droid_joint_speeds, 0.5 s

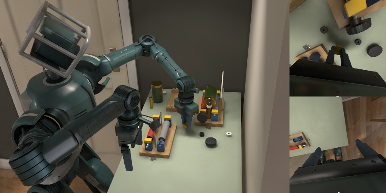R joints 133 51 -108 117 -60 93 -118, 363 -200 270, 0 -1 -100, 0 -100 1, 110. L joints 100 51 -113 101 93 -74 99, 463 259 50, -1 0 -100, 78 -63 -1, 19. Torso joints 380. Base. Camera 635 -919 957, -25 81 -53, 97 23 -9

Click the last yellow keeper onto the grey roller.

[0.00, 0.00, 0.00, 0.00, 0.00, 0.00, 0.00, 0.00, 0.20, -0.24, 0.16, 0.38, 0.16, -0.18, -0.33, 1.00, 0.001, 0.000, 0.000, 0.000]
